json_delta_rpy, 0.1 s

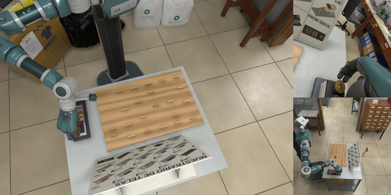R 438 -425 79, -1 -2 -100, 81 -59 0, 34, tips 15 22 124, 24 71 125, 6 72 125, -10 40 66, -22 39 60. Base. Camera 799 -317 946, -35 25 -90, 53 85 3

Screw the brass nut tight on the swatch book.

{"arm": {"position": {"x": 0.4, "y": -0.9, "z": 0.6}, "rotation": {"roll": 0.0, "pitch": -0.1, "yaw": 4.1}}}
